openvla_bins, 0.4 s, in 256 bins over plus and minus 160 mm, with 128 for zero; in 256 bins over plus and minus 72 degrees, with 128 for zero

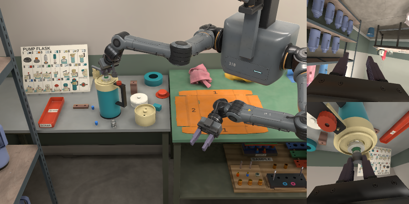R -256 -168 1756, -31 35 88, -85 32 -43, 25. L 193 182 1403, -56 74 -36, 78 34 -52, 49. Base. Camera 1876, -3 -82 -57

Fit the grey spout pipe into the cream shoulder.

131 141 136 128 128 128 52 128 128 128 128 128 128 134 128 128 128
